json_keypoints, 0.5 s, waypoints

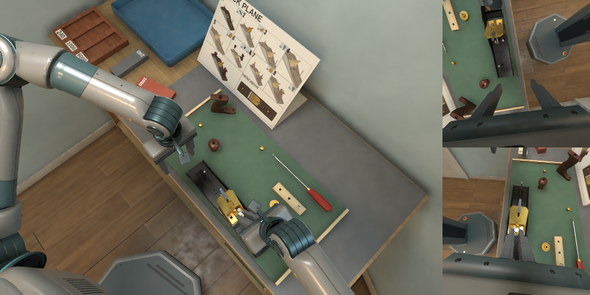R 499 -174 119, 10 46 -88, 96 -29 -4, 11. L 518 69 167, 0 0 -100, -96 27 0, 80. Base. Camera 324 -221 1012, 33 23 -92, 57 -82 0
{"right": {"points": [486.6, -230.3, 224.2, 484.2, -170.0, 119.3, 513.7, -179.0, 118.0]}, "left": {"points": [518.3, 68.5, 287.4, 470.0, 82.0, 167.6, 566.1, 55.1, 167.3]}, "base": [0.0, 0.0, 0.000]}

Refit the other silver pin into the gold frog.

{"right": {"points": [478.3, -230.7, 186.4, 478.6, -169.6, 82.7, 498.0, -174.3, 81.9]}, "left": {"points": [518.6, 68.7, 287.1, 470.3, 82.3, 167.2, 566.4, 55.3, 167.0]}}
